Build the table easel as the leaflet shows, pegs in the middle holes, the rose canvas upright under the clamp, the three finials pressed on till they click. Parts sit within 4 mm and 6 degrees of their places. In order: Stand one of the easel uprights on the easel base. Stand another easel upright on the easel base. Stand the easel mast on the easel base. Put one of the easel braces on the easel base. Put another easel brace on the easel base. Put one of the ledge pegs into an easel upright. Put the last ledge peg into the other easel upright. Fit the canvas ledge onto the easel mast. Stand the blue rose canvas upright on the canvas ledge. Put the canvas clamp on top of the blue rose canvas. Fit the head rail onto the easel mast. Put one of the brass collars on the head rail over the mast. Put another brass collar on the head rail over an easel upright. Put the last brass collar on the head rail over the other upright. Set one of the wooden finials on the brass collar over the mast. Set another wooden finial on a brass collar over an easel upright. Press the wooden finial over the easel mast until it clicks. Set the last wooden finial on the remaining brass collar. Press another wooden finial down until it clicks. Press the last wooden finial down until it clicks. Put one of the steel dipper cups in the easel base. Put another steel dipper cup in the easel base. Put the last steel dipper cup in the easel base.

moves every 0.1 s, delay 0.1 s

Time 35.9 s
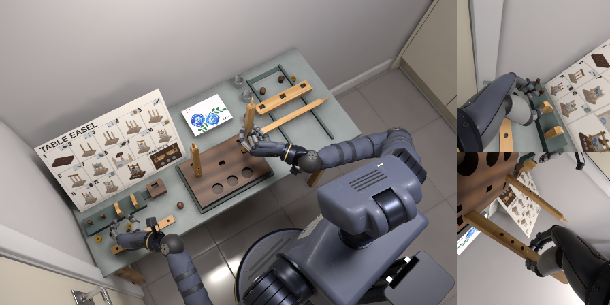C567 R518799395452506588412496452017t515530624i523562625m506561625r490543556l478542551e639801386 L415829327458553574587500550026t515473624i524433625m506433625r490460566l479461560e496815235

R499507496502498499500
hold
hold
hold
R500501500502500500500
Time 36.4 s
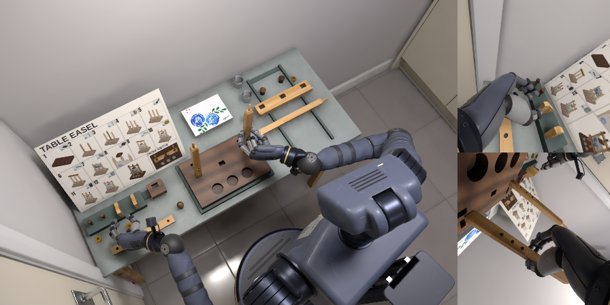C567 R517801393449502586414500449017t515530624i523562625m506561625r490543556l478542551e639802385 L415829327458553574587500550026t515473624i524433625m506433625r490460566l479461560e496815235

R500502499503500500500e500500501
R500503498503500500500
R501503499
R501502499501500499500i499492497m499488494
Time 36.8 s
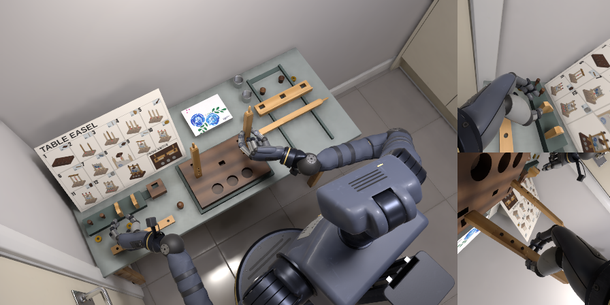C567 R517801393449500586414501449017t515530624i523562625m506561625r490543556l478542551e639802385 L415829327458553574587500550026t515473624i524433625m506433625r490460566l479461560e496815235

hold
R500500500
hold
hold
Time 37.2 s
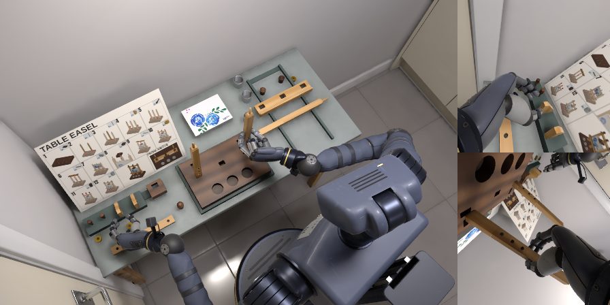C567 R517802392449499586414503449017t515530624i523562625m506561625r490543556l478542551e639802385 L415829327458553574587500550026t515473624i524433625m506433625r490460566l479461560e496815235

R500501500500501500500
R500502500
R500503500500501500500
R500505500
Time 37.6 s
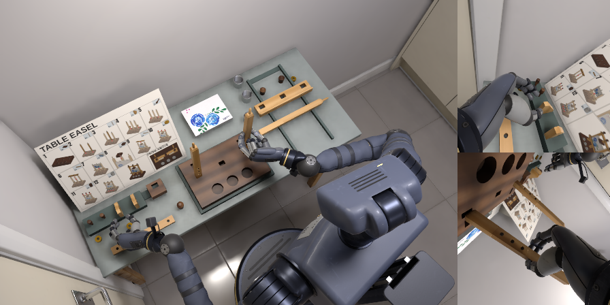C567 R517803393450499586414503450017t515530624i523562625m506561625r490543556l478542551e639802385 L415829327458553574587500550026t515473624i524433625m506433625r490460566l479461560e496815235

R500506500
R500505499
R500503499
R500501500
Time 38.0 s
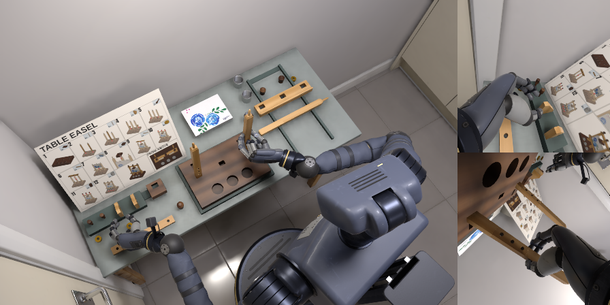C567 R517805392450499587413503450017t515530624i523562625m506561625r490543556l478542551e639803383 L415829327458553574587500550026t515473624i524433625m506433625r490460566l479461560e496815235

hold
hold
R500507500
R500514500
R500516499
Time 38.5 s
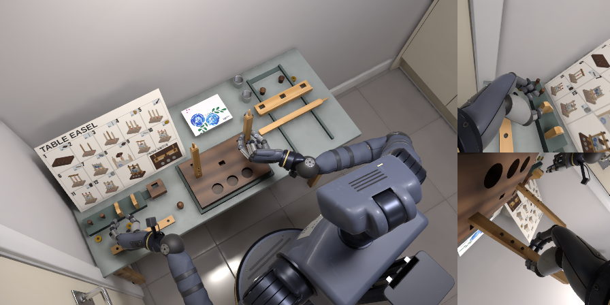C567 R517806393450499587413503450017t515530624i523562625m506561625r490543556l478542551e639804382 L415829327458553574587500550026t515473624i524433625m506433625r490460566l479461560e496815235

R500514500
R500508500
R501503500
hold
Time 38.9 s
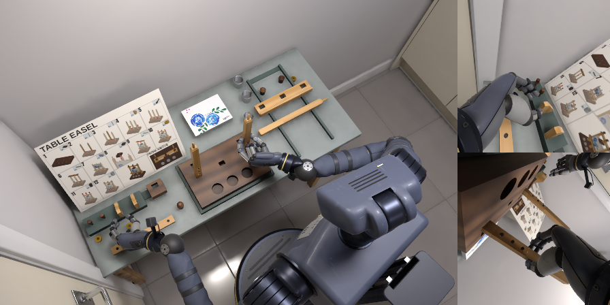C567 R517812392450499587413503450017t515530624i523562625m506561625r490543556l478542551e640805380 L415829327458553574587500550026t515473624i524433625m506433625r490460566l479461560e496815235

R500501500
Rt500516495i500494499m500491496
Rt500505499i500498500m500497499
Rt500499500i500501500m500501500
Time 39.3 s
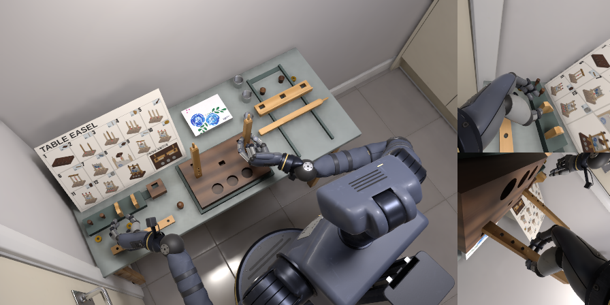C567 R517812392450499587413502450017t514530624i523562625m506561625r490543556l478542551e640805379 L415829327458553574587500550026t515473624i524433625m506433625r490460566l479461560e496815235

Rt500498500i499502500m500502500
Rt500497500i500503500m500503500
Rt501496500i500504500m500504500
Rt501493500i500508500m500509500r500498504l501498502
Ri500507500m500508500r500499503l500499503
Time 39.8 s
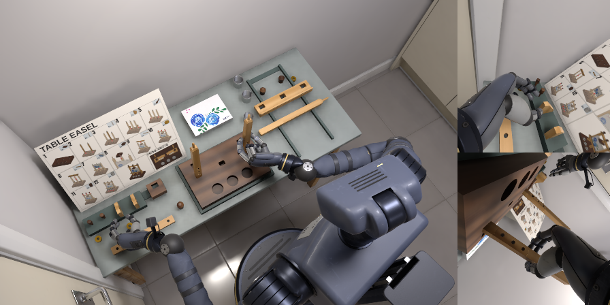C567 R517812392450499587413503450026t515525625i523566625m506566625r490543556l478542551e640806379 L415829327458553574587500550026t515473624i524433625m506433625r490460566l479461560e496815235

Ri500505500r500498507l501498505
Rt500499500l500499503
Ri500501500r500500504l501498503
Rr500500502l501499503
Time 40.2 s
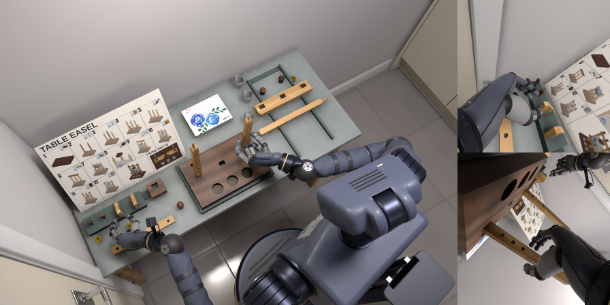C567 R517812392450499587413503450038t515520624i523572625m506573625r490540563l478540556e640805379 L415829327458553574587500550026t515473624i524433625m506433625r490460566l479461560e496815235

Rr500500502
hold
Rr500500501l500500501
R501500499r500500501
R505500492
R510500483t500501500
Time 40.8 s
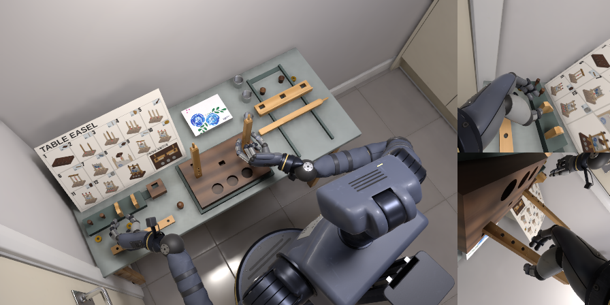C567 R517812392450499587413503450038t515520625i523573625m506573625r490541566l479539559e640805379 L415829327458553574587500550026t515473624i524433625m506433625r490460566l479461560e496815235

R513500479i500499500
R514501480499501500500e509500491
R515505491495505502500
R515507502490508504500
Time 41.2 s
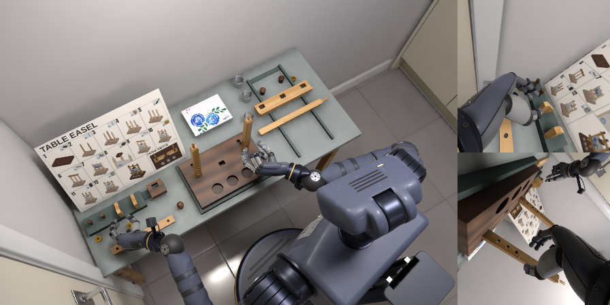C567 R523813384451500587413501451037t515521625i523572625m506573625r490541566l479539559e644806376 L415829327458553574587500550026t515473624i524433625m506433625r490460566l479461560e496815235

R515509510488509505500
R514509514487510505500
R513509515486511505500
R513508515486511505500
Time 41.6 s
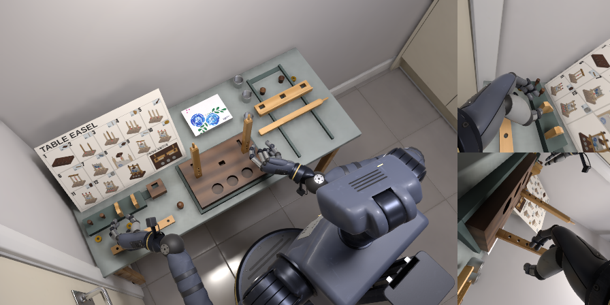C567 R529817388462512592408489463036t515521625i523572625m506573625r490541566l479539559e648806371 L415829327458553574587500550026t515473624i524433625m506433625r490460566l479461560e496815235

R512508516486511505500
R511507516486511505500
R511507516486511504500
R511507516486511504500e501500500
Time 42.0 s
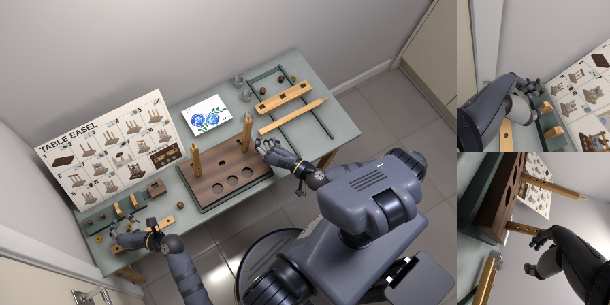C567 R536821396477532592405474486036t515521625i523572625m506573625r490541566l479539559e649807367 L415829327458553574587500550026t515473624i524433625m506433625r490460566l479461560e496815235

R511506517486511504500
R511505517486510505500
R511505516486510505500
R510505517486511504500
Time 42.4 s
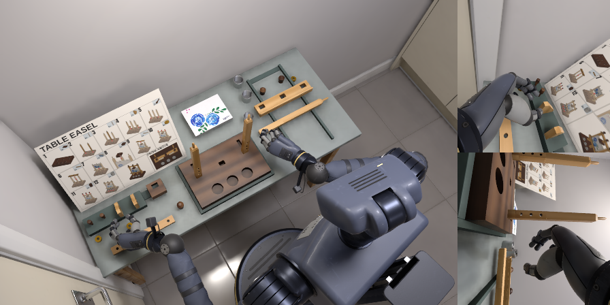C567 R541825403489551585406466507036t515521625i523572625m506573625r490541566l479539559e650807367 L415829327458553574587500550026t515473624i524433625m506433625r490460566l479461560e496815235

R510504517486510504500
R510504516486510504500
R510504516486510504500
R510503517485510504500
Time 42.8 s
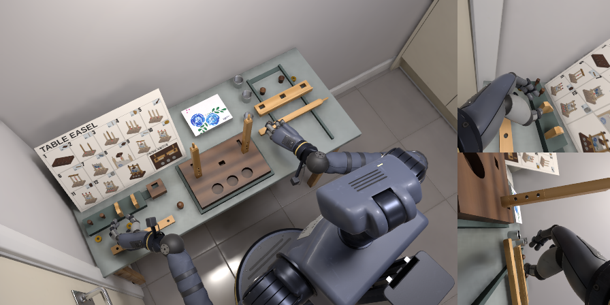C567 R546828410498568573411465530036t515521625i523572625m506573625r490541566l479539559e650806368 L415829327458553574587500550026t515473624i524433625m506433625r490460566l479461560e496815235

R510502517485511504500
R510502516486511504500
R510502516486510504500
R511502516485510504500e500494511
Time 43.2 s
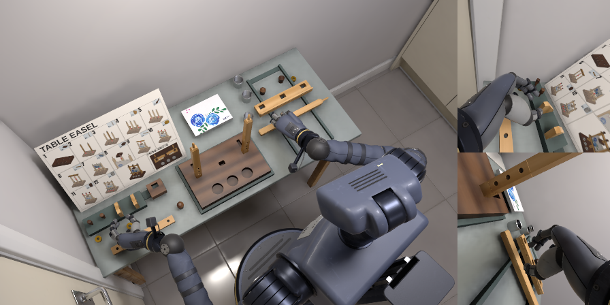C567 R551829417503583556420468551036t515521625i523572625m506573625r490541566l479539559e649806370 L415829327458553574587500550026t515473624i524433625m506433625r490460566l479461560e496815235

R511501516485510504500
R510501517486510504500
R511501516486510503500
R511500516486510503500
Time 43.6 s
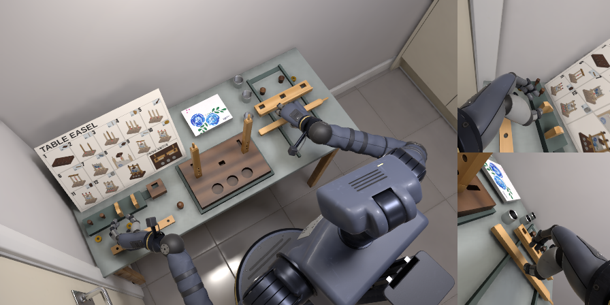C567 R555831422504592538430476567036t515521625i523572625m506573625r490541566l479539559e649803374 L415829327458553574587500550026t515473624i524433625m506433625r490460566l479461560e496815235

R511500516485510504500
R511501515485510504500
R511501514486509503500
R510502512488508503500
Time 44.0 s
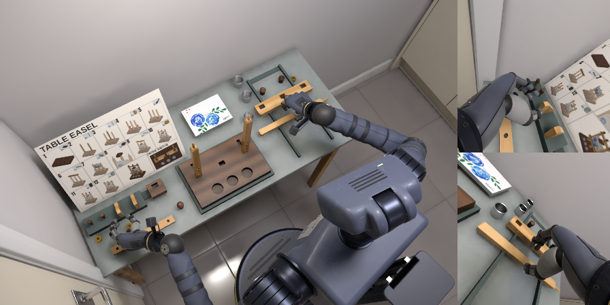C567 R560831428503599516442489581036t515521625i523572625m506573625r490541566l479539559e649802377 L415829327458553574587500550026t515473624i524433625m506433625r490460566l479461560e496815235

R508504509491506502500
R506506506494504501500
R503504504497502501500
hold
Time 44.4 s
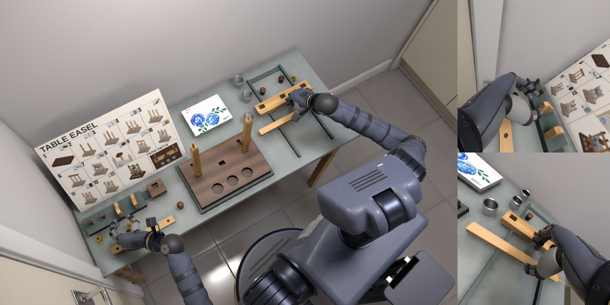C567 R564833432501600501450500587036t515521625i523572625m506573625r490541566l479539559e648801379 L415829327458553574587500550026t515473624i524433625m506433625r490460566l479461560e496815235

hold
hold
R500506500
R500513500
R500517500
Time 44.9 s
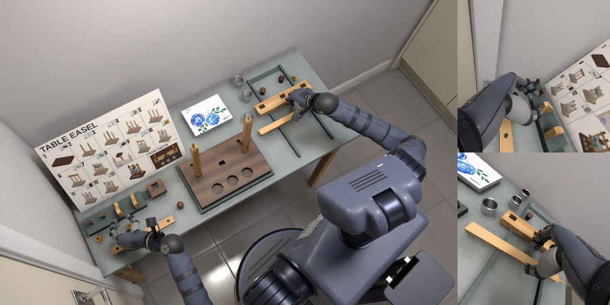C567 R564834432500600500450500587036t515521625i523572625m506573625r490541566l479539559e648801378 L415829327458553574587500550026t515473624i524433625m506433625r490460566l479461560e496815235

R500517500
R500516500
R500513500
R500507500
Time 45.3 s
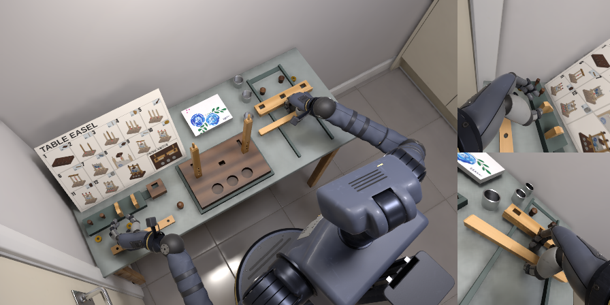C567 R564841432500600500450500587036t515521625i523572625m506573625r490541566l479539559e648803376 L415829327458553574587500550026t515473624i524433625m506433625r490460566l479461560e496815235

hold
hold
Rt500505500i500497500m500496500
Ri500496500m500495500
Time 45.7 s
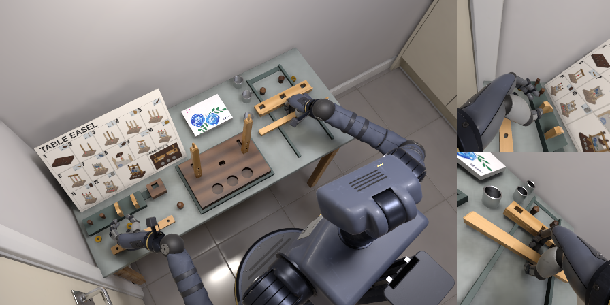C567 R564844432500600500450500587036t515521625i523572625m506573625r490541566l479539559e648804375 L415829327458553574587500550026t515473624i524433625m506433625r490460566l479461560e496815235

Rt500505500i500496500m500495500
Rt500505500i500496500m501495500
Rt500504500i500496500m501495500
Rt500505500i500496500m500495500
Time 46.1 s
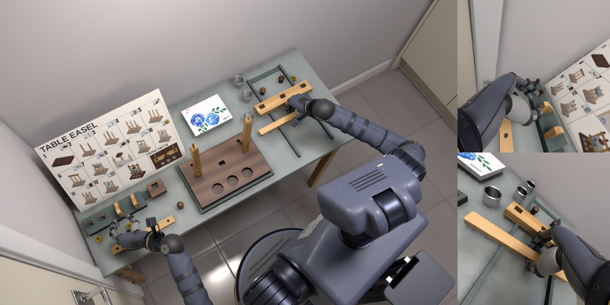C567 R564844432500600500450500587024t515528625i523567625m506566625r490541566l479539559e648804375 L415829327458553574587500550026t515473624i524433625m506433625r490460566l479461560e496815235

Rt500505500i500496500m500495500
Rt500499500i500496500m500499500
Rt500505499i500499500m500497499
Rt501513496i499496498m499494497r500500498l500501499
Rt502522493i499493497m499491496r500500497l501500497
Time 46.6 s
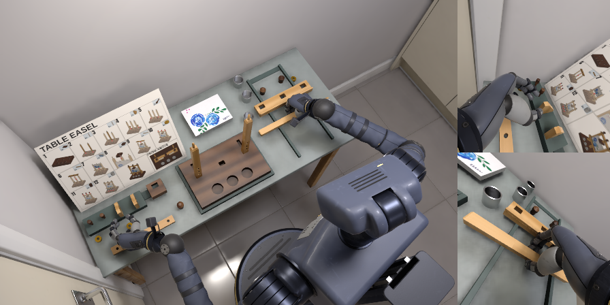C567 R564843432500600500450500587020t515528625i524563626m507563626r490541566l479539559e648804375 L415829327458553574587500550026t515473624i524433625m506433625r490460566l479461560e496815235

Rt502523492i499491497m499489495
Ri499490497r500500497l501501497
Rt502521493r500500497l501500497
Rl500500498
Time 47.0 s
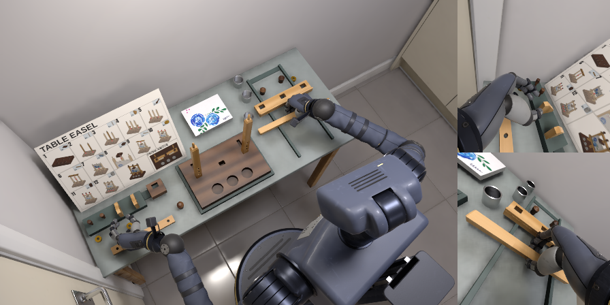C567 R564844432500600500450500587017t515531624i523563625m506563625r490540563l479539556e648804375 L415829327458553574587500550026t515473624i524433625m506433625r490460566l479461560e496815235

Rr500500497l500500498
hold
R500498500
R500490500t501521493r500501498l500501498
R499480498501500500500
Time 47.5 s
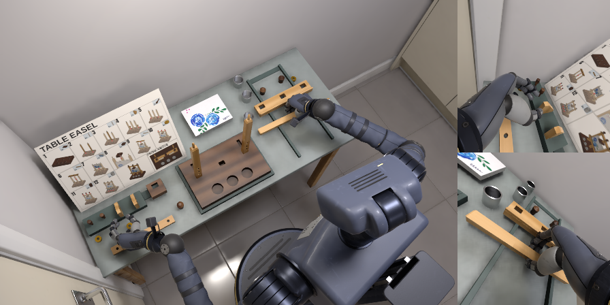C567 R564843432500600500450500587017t515531624i523563625m506563625r490540559l479539553e648804375 L415829327458553574587500550026t515473624i524433625m506433625r490460566l479461560e496815235

R495473489505498499500
R490470478508495498500r499501498l500501499
R485473469512493496500
R481477465514492496500
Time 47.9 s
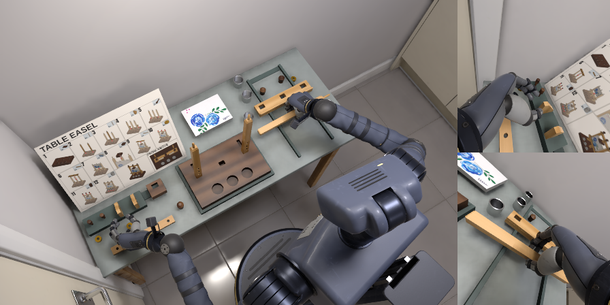C567 R562833428501600507447495585017t515531624i523563625m506563625r490541557l479541551e648803376 L415829328458553574587500550026t515473624i524433625m506433625r490460566l479461560e496815235

R479481463515491496500
R478483464515491496500e484510498
R477483465515491496500
R477484466515491495500
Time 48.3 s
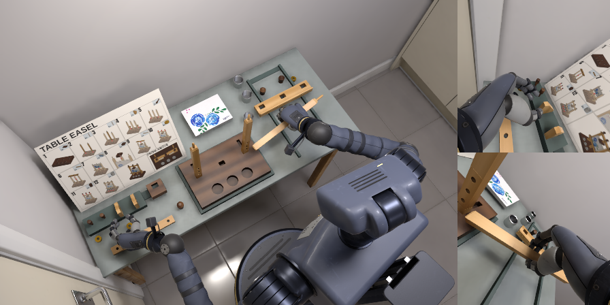C567 R554824415505596527437482576017t515531624i523563625m506563625r490542556l478541551e643807375 L415829327458553574587500550026t515473624i524433625m506433625r490460566l479461560e496815235

R478484467515490495500
R478484469515490496500
R478486470514491496500
R478487471514491496500
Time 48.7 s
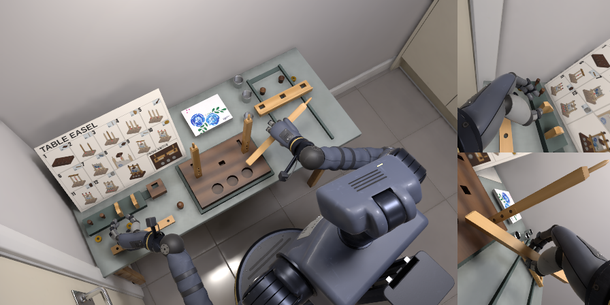C567 R543816399505585552425469558017t515531624i523563625m506563625r490542556l478541551e632812373 L415829327458553574587500550026t515473624i524433625m506433625r490460566l479461560e496815235

R478487473515490495500e475507499
R478487475515490495500e476505500
R478488476514490496500e478504499
R478489477514489496500
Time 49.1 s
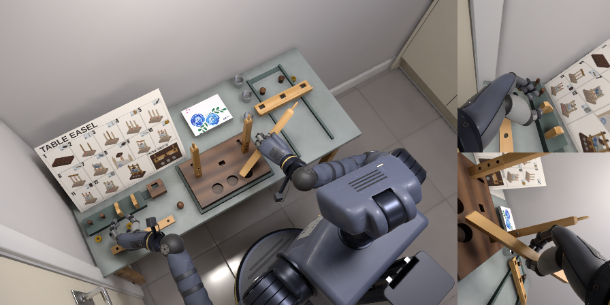C567 R533809388502571571415464539017t515531624i523563625m506563625r490542556l478541551e621816371 L415829327458553574587500550026t515473624i524433625m506433625r490460566l479461560e496815235

R479489479514489495500
R479490481514490495500
R479491483514490496500
R480491485514489496500
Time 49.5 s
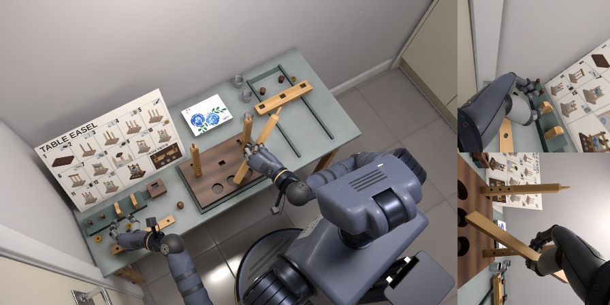C567 R524804379495556583409464519017t515531624i523563625m506563625r490542556l478541551e612817371 L415829327458553574587500550026t515473624i524433625m506433625r490460566l479461560e496815235

R481492487514489495500e487495511
R481493489513489495500
R481494492513489495500
R481495494513488496500
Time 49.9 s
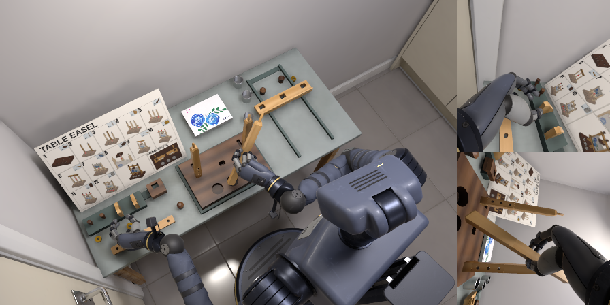C567 R514799373483535592405470494017t515531624i523563625m506563625r490542556l478541551e605816374 L415829327458553574587500550026t515473624i524433625m506433625r490460566l479461560e496815235

R482496498513488495500
R483497501513488495500
R484500506513488495500
R485502509513488495500
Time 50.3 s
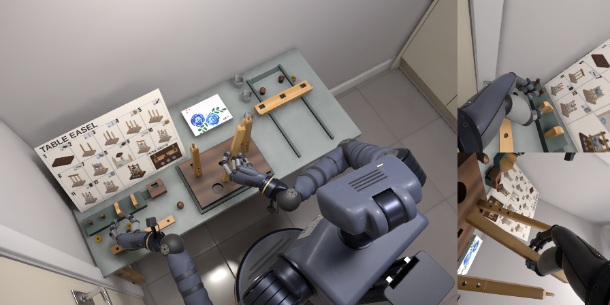C567 R505797372468518593406481472017t515531624i523563625m506563625r490542556l478541551e603811381 L415829327458553574587500550026t515473624i524433625m506433625r490460566l479461560e496815235

R486504514511489495500
R489506517510489495500e508478527
R493508518507491496500
R496509516504494497500
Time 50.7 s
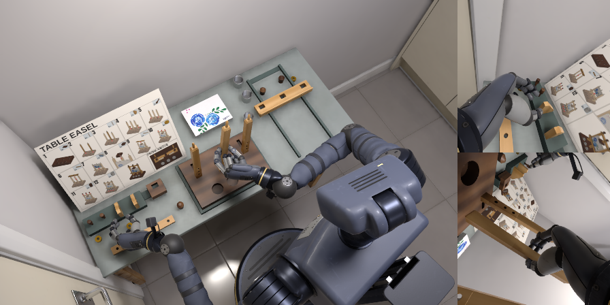C567 R498798377454504588411495454017t515531624i523563625m506563625r490542556l478541551e606803392 L415829327458553574587500550026t515473624i524433625m506433625r490460566l479461560e496815235

R498505509502497498500
hold
hold
hold
